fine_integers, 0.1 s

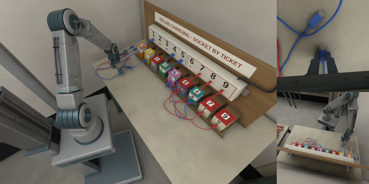R 301 427 19, 9 3 -100, 36 -93 0, 16. Base. Camera 314 -368 784, 7 60 -80, 96 -25 -10
30131,42725,1938,-30704,-5748,-1414,1577,0,0,0

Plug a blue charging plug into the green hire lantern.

30496,42232,5420,-30704,-5747,-1421,45,-2,0,-2
